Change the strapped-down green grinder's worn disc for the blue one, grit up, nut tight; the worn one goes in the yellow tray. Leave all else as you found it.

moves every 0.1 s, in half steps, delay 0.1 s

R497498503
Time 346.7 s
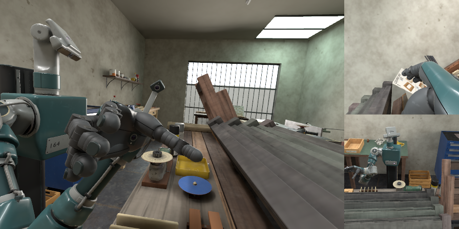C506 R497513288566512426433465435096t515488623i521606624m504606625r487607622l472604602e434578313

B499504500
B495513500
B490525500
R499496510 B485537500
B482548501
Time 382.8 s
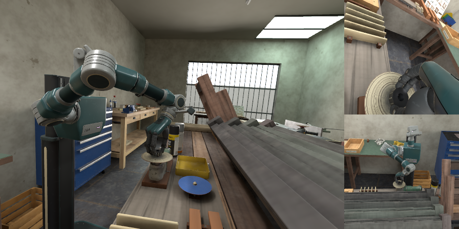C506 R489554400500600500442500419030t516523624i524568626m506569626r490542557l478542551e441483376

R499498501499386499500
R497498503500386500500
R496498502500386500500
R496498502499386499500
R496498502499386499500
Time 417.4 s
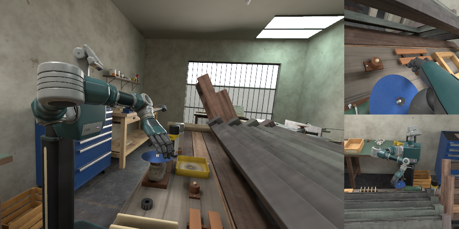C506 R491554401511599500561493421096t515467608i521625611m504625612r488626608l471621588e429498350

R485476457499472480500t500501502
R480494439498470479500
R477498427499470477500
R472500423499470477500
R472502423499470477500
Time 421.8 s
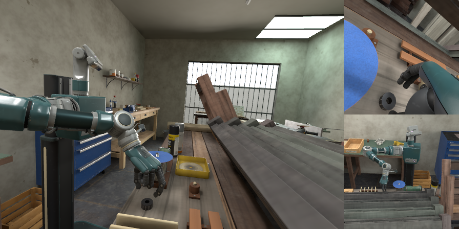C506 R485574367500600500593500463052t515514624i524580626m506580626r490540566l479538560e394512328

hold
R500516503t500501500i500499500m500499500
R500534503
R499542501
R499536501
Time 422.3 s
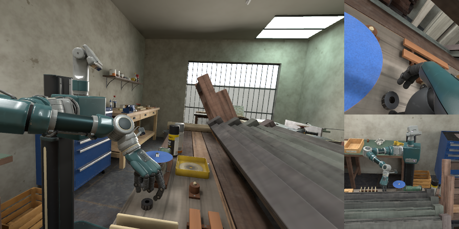C506 R485578367500600500593500463051t515514624i524580626m506580626r490540566l479539560e395513328

R497528503
R497522503e504502501
R500512503
hold
hold
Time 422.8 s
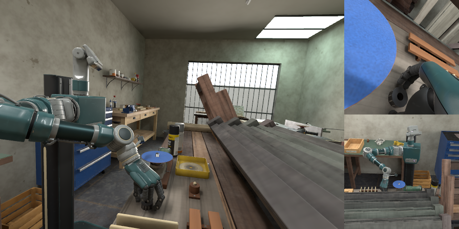C506 R486585367500600500593500463050t515514624i524579626m506579626r490540566l479539560e396515329

Rt500503500i500497500m500497500
Rt500508500i500491500m500491500
Rt500512500i500488500m500487500
Rt500511500i500488500m500489500
Rt500505500i500494500m500497500
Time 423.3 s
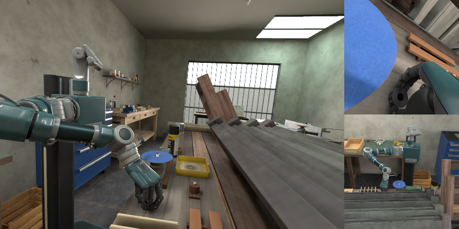C506 R486585367500600500593500463033t515522624i524570626m506570626r490540566l479539560e396515329

Rt500504499i500498499m500497498r500500499
Rt501513497i499495498m500493497r500500497l500500498
Rt502520494i498491497m500489496
Rt502521494i498490497r500500497l501500497
Rt502522494i499488497m500487496r500500497
Ri499488497l501501498
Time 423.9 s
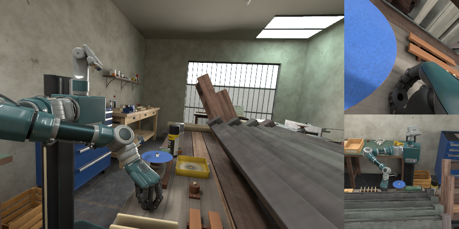C506 R486585367500600500593500463030t516524624i524568625m506569626r490540563l479539557e396515329

Rr500500497l500500498
Rt501522494m499488496l500500498
R497496503r499500497l500500498
R497480503
R499460501r500501498l500501498
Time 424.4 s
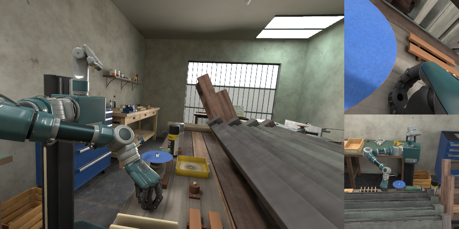C506 R485585367500600500593500463030t515523624i524568625m506568626r490540559l479540554e396515329

R500436503500496500500
R500420503500492500500
R497410503500482500500r499501499l500501499
R499408504500472500500
R499404507500468500500
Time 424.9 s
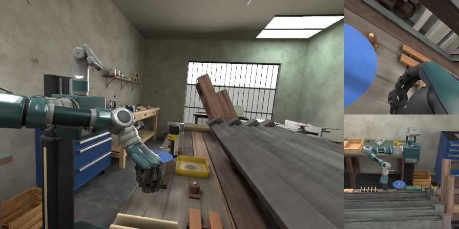C506 R485568367500600500595500470030t515523624i524568625m506568626r490541557l478541552e392510328

R501404517500466500500r500501499e489474503
R503428538500466500500e505474507
R506458562499464499500e519478509
R508486580499462501500
R508500592500464500500
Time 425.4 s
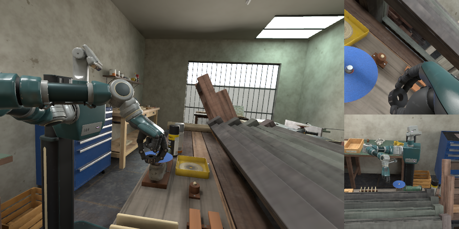C506 R486548375500600500600500500030t515523624i524568625m506568626r490542556l478542551e391504329

R510508596500464500500
R508506592500466500500
R506504573500474500500
R502502554501482499500e525492512
R498500528501490499500
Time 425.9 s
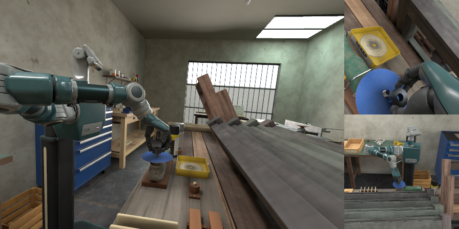C506 R489550397500600499595500531030t515523624i524568625m506568626r490542556l478542551e404502334

R499498510500496500500
hold
hold
R497508503
R497514503
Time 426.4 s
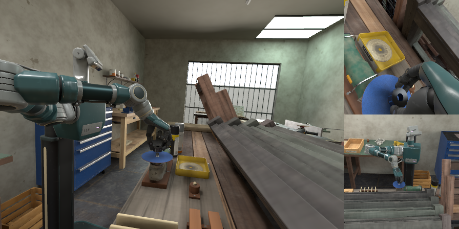C506 R489550400500600500594500535030t515523624i524567625m506568626r490542556l478542551e406501335

R499514501
R500510503
R500510503
R497508503
R499504501
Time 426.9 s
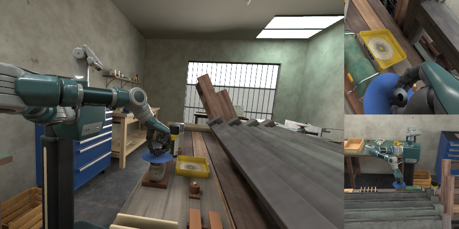C506 R489553401500600500594500535030t515523624i524567625m506568626r490542556l478542551e406502334

hold
hold
R499502501500536500500
R499502501500572500500e525496512
R499502501500592500500
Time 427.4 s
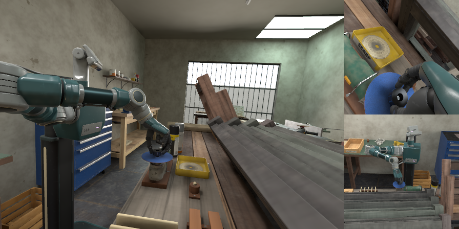C506 R489554401500600500598500519030t515523624i524568625m506568626r490542556l478542551e407501335

R499502501500600500500
R499502501500606500500
R497502503500608500500e575456569
R499500501499608501500
R499502501499606501500e570468578
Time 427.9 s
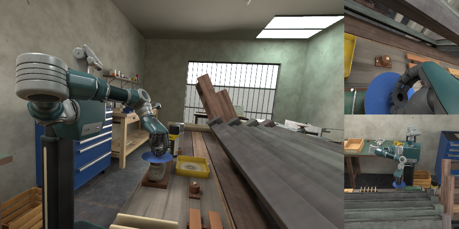C506 R489554401500600501574500433030t515523624i524567625m506568626r490542556l478542551e422495346

R497502503499606501500e556450587
R497502503499608501500e543434596
R497500503499608501500e535446592
R497500503500606500500e536480571
R497500503500606500500
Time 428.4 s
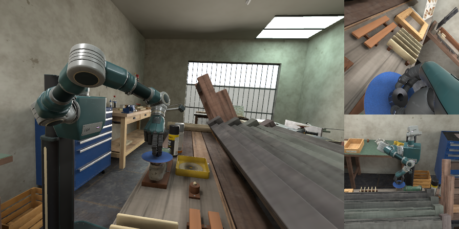C506 R489554400500600500487500401030t514523624i524567625m506568626r490542556l478542551e436482368

R497500503501606501500t504522494i497489497
R497500503501606501500
R499502504500606500500e519526509
R499502504500606500500
R500500503500604500500
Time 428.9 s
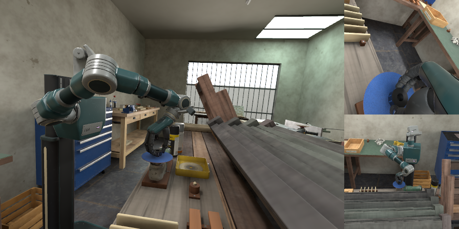C506 R489554400500600500411500455030t516523624i523568625m506568626r490542556l478542551e443486375

R500502503503604500500
R500502503501606499500t500522494
R499500501501606499500
R499500501501606499500
R500502503501606499500
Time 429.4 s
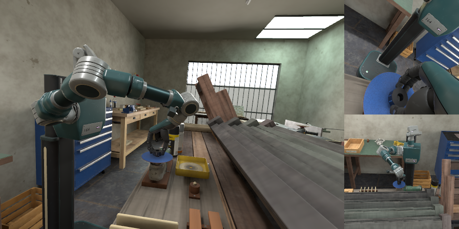C506 R489554400500600500412500548030t516524624i523568625m506568626r490542556l478542551e440490367

R500502503500606500500t501521494m500489496e440504429
R500502503500580500500t500510498i499494499m500495498
R500500503501538499500t499500500i500501500m500500501
R500500503500482497500t500499500m500501500
R500502503499428499500t500499500i500502500m500501500
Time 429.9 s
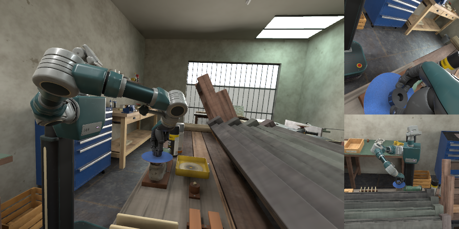C506 R489554401499600500460500591032t515523624i523569626m506569626r490542556l478542551e428490353

R500502503499394499500t500498500i500502500m500502500
R499500501500386500500t500497500i500503500m500503500
R497498500499384501500t500494500i500507500m500508500r500498503l500499503e548504566
R496498502497384500500t500496500i500506499m501506499r500498506
R497498503497384500500i500503499r500498506l501497504e523488548
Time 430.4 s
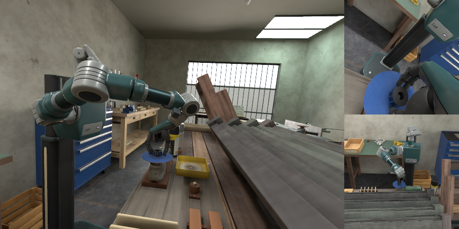C506 R489554401500600501402500519044t516517624i523576626m506576626r490541558l478541553e441493366

R497498503497384500500r500500502l501498503e509468543
R499498501497384500500t499500500r500500502l501499503e497458536
R497496503497384500500r500500502e486450525
R499498501497386500500l500500502e478456507
R499498501499386499500r500500502l500500502
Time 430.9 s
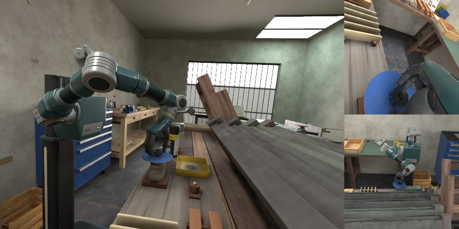C506 R489554401500600500435500424046t515516624i523577625m506577625r490540564l479539557e442484376

R499498501500386500500r500500502e465474468
R497498503500386500500r500500502
R497498503497388500500
R497500503499388499500
R497498503499388499500
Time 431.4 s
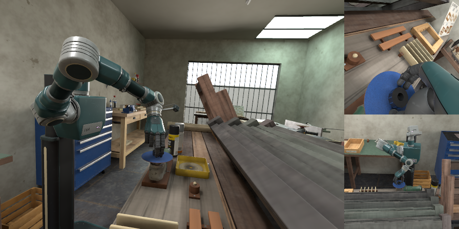C506 R489554400500600500532500405046t515516624i523577625m506578625r490540566l479539559e431478366

R497498503500386500500
R499498501500386500500
R499500501500388500500t500501500m500499500
R499500501501394499500t500506500i500495501m500494500
R499500501501404499500t500512500i500489501m500488500e444546449
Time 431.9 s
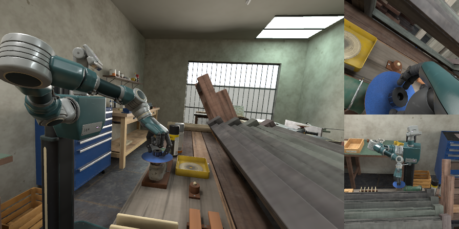C506 R489554401499600499598501480045t515517624i523577625m506577625r490540566l479539559e414486345

R500500500501418499500t500511500i500489500m500489500
R500498503501450499500t500502499i500499499m500499499
R500500503503480500500t500510497i499498498m500497497r500500498l500501499
Rt501518495i499495498m500493497r500500497l501500497
Rt501521494i499493498m500491497r500500497l501501497
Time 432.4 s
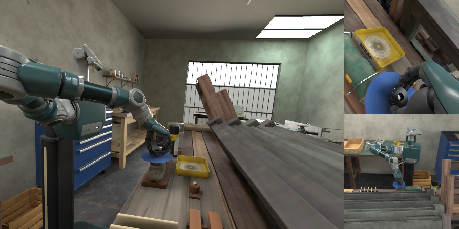C506 R489554401500600500596500529032t515523624i523570625m506570625r490540565l478539558e405494337

R500498503500508500500t501521494i499492498m499490497r500500497
R500498503500536500500i499491498r500500497l500500498e513498506
R500498503499568501500r500500497l500500498e532510510
R501498501500590500500t501518496i500493499m500491498r500500497l500500498
R501498501500604500500t501519495m500490497r500501497l500501498
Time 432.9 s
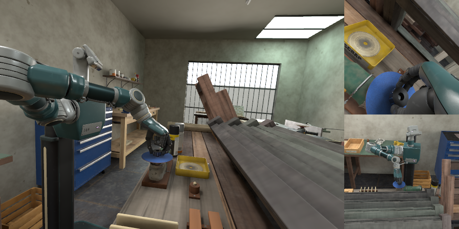C506 R489554401500600500600501496030t515524624i523569625m506570625r490540560l479540554e408494338

R500498500500612500500t502521494i499493499l500501498
R500498500499614501500r500501498l500501498
R499498501499616501500r500501498e575458587
R499498501499616501500
R499498501499616501500e559472587
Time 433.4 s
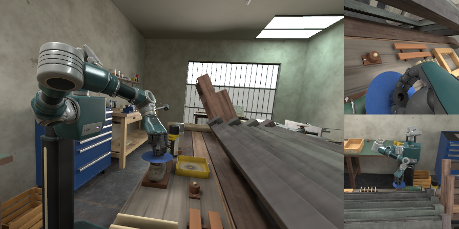C506 R489554401500600501550501413030t515524624i523569625m506570625r490541557l478541552e427486354

R497498500499616501500i499492498r499501499l500501499e550478581
R497498500499616501500e543488572
R497498500500614503500
R499498501501614501500
R497498503500614500500e526526521
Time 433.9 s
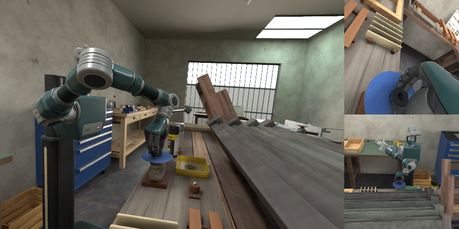C506 R489554401500600500450500413030t515524624i523569625m506570625r490542556l478542551e439483373

R497498503500612500500
R497498503500612500500
R497498503500614500500e499520480
R497498503500614500500t501518495i499494498m500491497r500501500
R497498503501612499500t501520495i499493499
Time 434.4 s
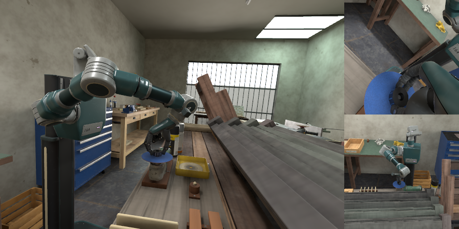C506 R489554400500600499400500500030t515524624i523569625m506570625r490542556l478542551e443489373

R497498503501612499500t501518495e464500445
R497498503501614499500t500514497i499495499m500493498e452502431
R499498504501614499500t501515497m500492498
R499498504503592500500t500509498i500497499m500496499e443508435
R499498504500550500500t500501500i500499500m500499500
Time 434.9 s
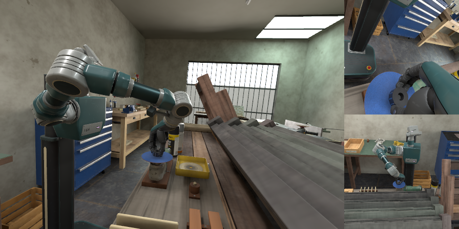C506 R489554400500600500448500585031t515524624i523569625m507570625r490543556l478542551e432489358

R500498503500496500500t500499500i500501501m500501500
R500498503499438499500t501499500i500502501m500501500
R500500503499400499500t500499500i500502500m500502500
R500500503500386500500t500498499i500502499m500503499
R497500500499384501500t500495500i500506499m500505500r500499502l500499501
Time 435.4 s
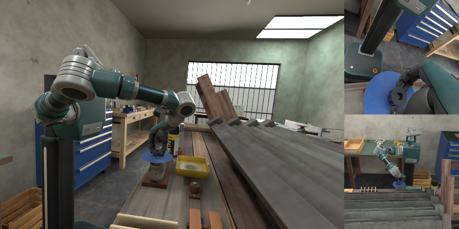C506 R489554401501600500421501561036t515522625i524572626m507572625r490543556l478542551e435492359

R497498500497384500500t500495500r500498506l501498505e539498558
R496498502497384500500i500503500r500499504l500498504
R497498503497384500500l501498504e513470548
R497500503499384501500r500498504l501499504e502462540
R497498503497384500500l501500504e489448530
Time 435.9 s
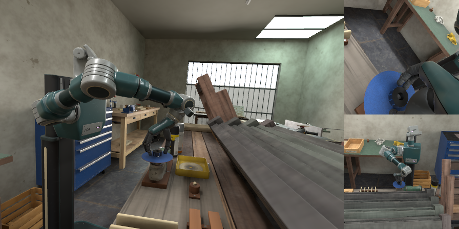C506 R489554401501600501407501462046t515516624i524577625m507577625r490541561l478539556e443490372

R499498501497384500500e479452514
R499496501497386500500r500500502
R497498500497388500500l500500501
R499498501499388499500r500501501e460480458
R497500503500386500500r500501501
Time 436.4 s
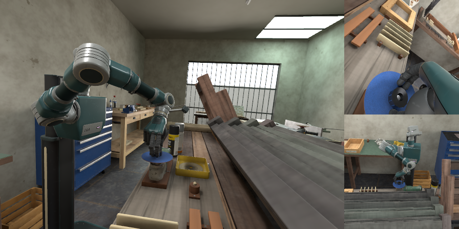C506 R489554400500600500487500401046t515516624i524577625m507577625r490540565l478539559e437480373

R497500503499386501500e449506429
R499498501499388499500
R500498503500388497500
R497500503500386500500
R497500503500386500500e423542419
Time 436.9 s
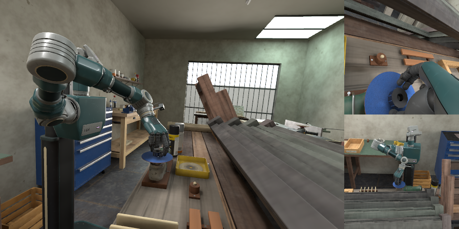C506 R489554401500600500579500439046t515516624i524577625m507577625r490540566l478539560e422481354

R499500501500392500500t500505500i500495500m500495500
R499498501501402499500t500511500i500490500m500489500
R500500503501412499500t500512500i500488500m500489500
R501498501501442499500t500503499i500499500m499499499
Rt501509498i499498499m499497498r500500498l501500498
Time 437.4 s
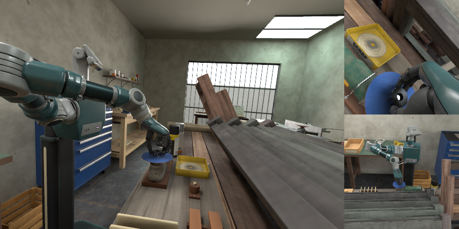C506 R489554401500600499597500524032t515522625i524569626m507569626r490540566l478539560e406492338

Rt501518495i499495498m499494497r500500497
Rt501520494i499492498m500492497r500500497l501500497
Rt501522494i499490498m500490497r500500497
R500500503500528500500r500500497l501500498
R500500503501564501500r500500497l500500498
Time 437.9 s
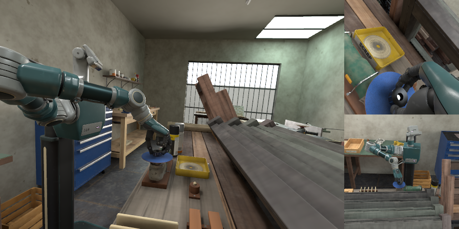C506 R489554400500600500596500527030t515524624i524569625m506569625r490540562l479539556e405494337

R500500503501586501500r500500497l500500498
R499502501500600500500l500500498
R499502501499610501500r500501497l500501498
R499500501499616501500e579458580
R499500501499616501500
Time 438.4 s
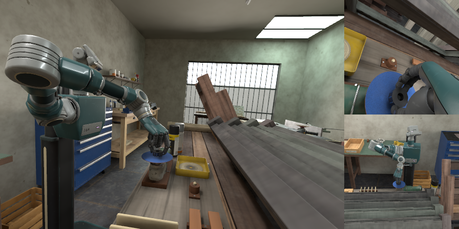C506 R489554401500600501583501445030t514524624i524569625m506569625r490540558l479540553e417486347

R499500501499616501500r500501499l500501498
R499500501499616501500e566496576
R499500501499616501500
R499500501500614503500t503521494r499501499e547504564
R499502501501614501500
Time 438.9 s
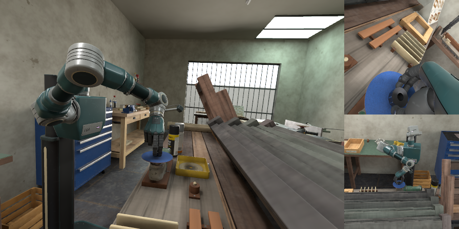C506 R489554401501600500494500400030t514524624i524569625m506569625r490542557l478541551e435482367

R499500501500616500500
R499500501501616501500e531528523
R499500501501614501500
R497500503501614501500
R497500503501614501500e502522483
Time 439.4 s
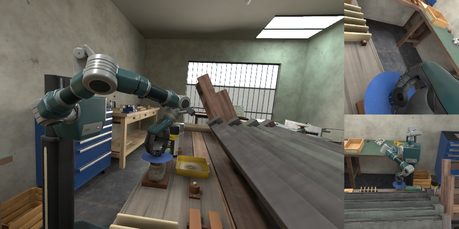C506 R489554400500600500411500455030t514524624i524569625m506569625r490542556l478541551e443486375

R499502501503614500500
R497500503501614499500
R497500503501614499500
R499500501501614499500
R499500501501614499500e441506425
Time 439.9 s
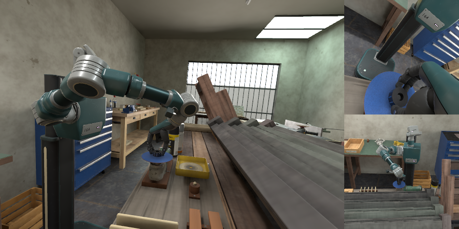C506 R489555400500600499416500554030t514524624i524569625m506569625r490542556l478541551e439490366

R499500504503602500500t502514497i499493498m500494498e440516423
R500500503503562500500t501503500i500498500m500498500
R500500503501508499500t500499500i500501500m500501500
R499500504499448499500t500499500i500501500m500501500
R500502503499406499500t500498500i500502500m500502500
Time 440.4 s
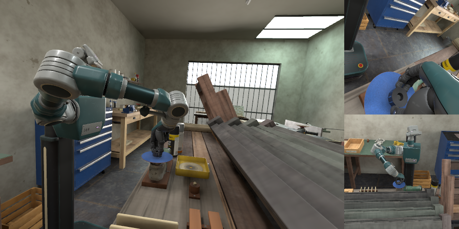C506 R489554400500600500453500588034t515522624i524571626m506570625r490542556l478541551e429491353

R500502503500388500500t500498500i500502500m500502500
R497500503500384500500t500494500i500506500m500506500r500499502l500499501
R496498502499384499500t500495500r501497503l501497503
R497496503497386500500r500499506l501498505e528482558
R497498503497386500500r500500504e515464555
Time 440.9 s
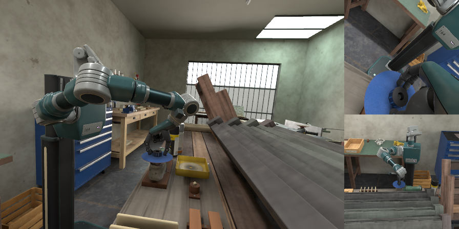C506 R489555400501600501400501507045t514517624i524577625m506577625r490540559l478539553e442494367

R499498504497384500500r500499503l500500502e501450547
R499498501497384500500r500500502l500500502e490452529
R499496501497386500500r500500502
R499498501499386501500r500500502
R499498501500386500500r500500502l501500502e468474473
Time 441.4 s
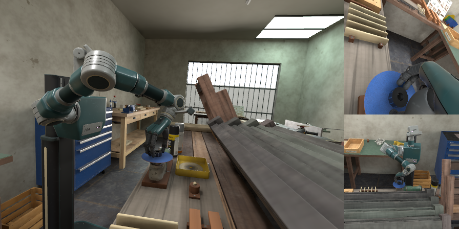C506 R489555401500600500444500417046t514516624i524577625m506578625r490540564l478539557e441484375

R497500503499386499500r500500502
R497498503499386499500
R497498503500388500500l500500501
R497498503500388500500
R499500504499388499500
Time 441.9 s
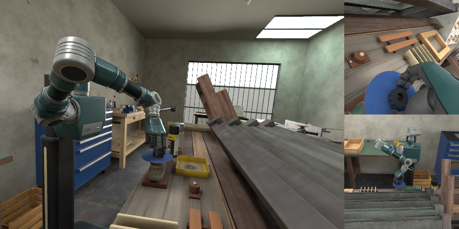C506 R489555400499600500544501410046t514516624i524577625m506578625r490540566l479539559e430479363

R499500504499386499500
R499500501500386500500
R497500500500390500500t501504500i499496500m500496500
R499500501501400499500t501510500i499490500m500490500e437546442
R500498503501410499500t500512500i500488500m500488500
